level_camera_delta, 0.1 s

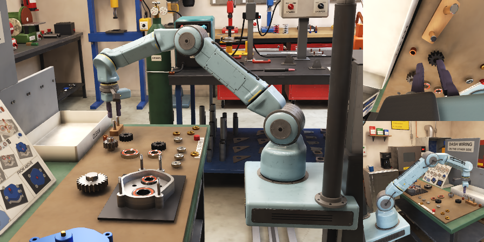R -274 458 1578, -1 100 0, 81 0 59, 24. Base. Camera 563, -1 30 95, 100 3 0

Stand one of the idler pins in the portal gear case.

R500500498500500500500 B502472500
